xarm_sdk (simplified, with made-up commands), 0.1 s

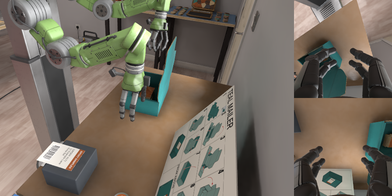R 489 -227 122, 0 0 -100, -5 100 0, 103, tips 19 -60 147, 18 59 147, -18 59 147, -18 -59 147. L 430 229 170, 1 -20 -98, 47 87 -17, 34, tips 18 25 146, 18 -25 147, -18 -24 147, -18 25 146. Base. Camera 708 -793 593, -23 78 -58, 94 33 6
right.set_servo_cartesian([488.9, -227.2, 122.2, 179.8, -0.2, -177.3])
right.set_gripper_position(691)
right.move_thumb(18.6, -59.8, 146.8)
right.move_index(18.4, 58.7, 146.7)
right.move_middle(-18.4, 58.8, 146.8)
right.move_ring(-18.4, -59.0, 146.6)
left.set_servo_cartesian([429.7, 229.4, 170.2, -169.9, 5.8, 152.8])
left.set_gripper_position(230)
left.move_thumb(18.0, 25.0, 146.5)
left.move_index(18.4, -25.2, 146.9)
left.move_middle(-18.4, -24.5, 146.8)
left.move_ring(-18.4, 24.5, 146.5)
base.move(0.0, 0.0, 0.0)

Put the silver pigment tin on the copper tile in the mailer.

right.set_servo_cartesian([504.9, -280.9, 121.5, 180.3, -0.2, -177.3])
right.set_gripper_position(692)
right.move_thumb(18.6, -59.6, 146.8)
right.move_index(18.4, 58.3, 146.7)
right.move_middle(-18.4, 59.2, 146.7)
right.move_ring(-18.4, -59.7, 146.5)
left.set_servo_cartesian([430.2, 229.2, 170.0, -170.0, 5.7, 152.8])
left.set_gripper_position(229)
left.move_thumb(17.9, 25.5, 147.1)
left.move_index(18.4, -24.8, 146.9)
left.move_middle(-18.4, -24.6, 146.8)
left.move_ring(-18.4, 25.2, 146.5)
base.move(-0.1, -0.1, 0.0)
